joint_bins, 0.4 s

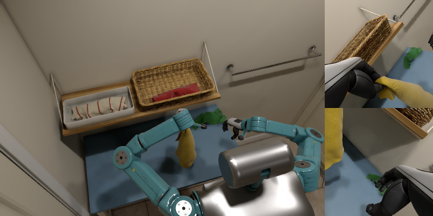R joints 56 49 -51 135 47 -86 58, 422 -149 254, -2 12 -99, 97 23 1, 44, tips 15 17 124, 21 76 125, 4 76 125. L joints 95 35 -58 122 70 -104 64, 437 112 420, 0 1 -100, -97 23 0, 0, tips 13 -50 120, 20 -55 124, 4 -55 124. Torso joints 352. Base. Camera -164 346 1386, 60 -14 -79, -27 -96 -3

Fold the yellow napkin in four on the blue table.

108 139 138 124 133 162 131 118 128 128 128 128 128 128 128 128 128 120 141 137 128 143 148 87 0 128 128 128 128 128 128 128 128 128 128 128 128 128
